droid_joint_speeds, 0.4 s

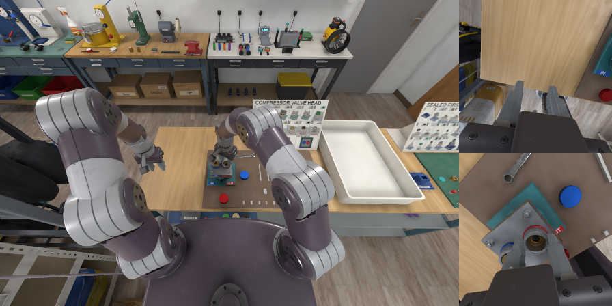R joints -27 39 29 75 0 37 56, 460 18 150, -1 -1 -100, -48 -88 1, 37. L joints 22 15 31 103 1 29 -20, 388 320 215, 2 0 -100, 4 -100 0, 37. Torso joints 856. Base. Head 0 55. Camera 15 2 861, 57 0 -82, 0 -100 0

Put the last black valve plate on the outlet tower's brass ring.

[0.00, -0.03, -0.01, 0.01, 0.00, 0.03, 0.00, 0.61, 0.00, 0.00, 0.00, 0.00, 0.00, 0.00, 0.00, 0.60, 0.000, 0.000, 0.000, 0.000, 0.00, 0.00]
